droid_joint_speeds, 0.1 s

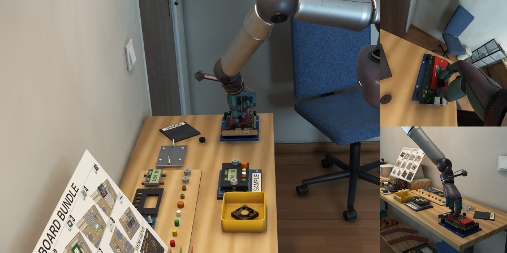R joints -24 74 -43 92 12 36 100, 505 -165 885, 0 0 -100, -28 -96 0, 26, tips 14 27 124, 24 67 126, 7 67 125, -10 40 65, -22 39 59. Torso joints 831. Base. Camera 335 1633 1756, 16 -88 -44, -99 -14 -8

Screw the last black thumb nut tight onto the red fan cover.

[-0.03, -0.10, -0.04, 0.05, -0.02, 0.04, -0.03, 0.73, 0.000, 0.000, 0.000, 0.000, 0.000, 0.000, 0.000, 0.000, 0.000, 0.000, 0.000, 0.000, 0.000, 0.000, 0.000, 0.000, 0.000, 0.000, 0.00]
